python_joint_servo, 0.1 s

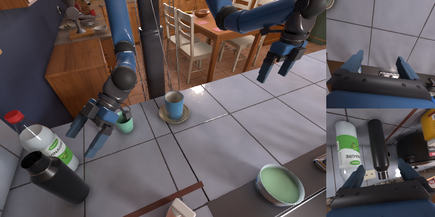R joints 10 27 80 -47 -68 54, 677 -469 201, 42 -75 -51, 88 48 0, 94. L joints 0 49 66 0 -115 0, 683 215 238, 0 0 -100, 0 100 0, 94. Torso joints 760. Camera 989 -322 559, -68 23 -70, 37 93 -5
right.servo_j([0.168, 0.463, 1.390, -0.816, -1.185, 0.951])
right.gripper.move(0.094)
left.servo_j([0.000, 0.859, 1.149, 0.000, -2.008, 0.000])
left.gripper.move(0.094)
torso.move(0.760)

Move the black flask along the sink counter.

right.servo_j([0.197, 0.517, 1.274, -0.867, -1.124, 1.008])
left.servo_j([0.001, 0.859, 1.150, 0.000, -2.009, 0.000])
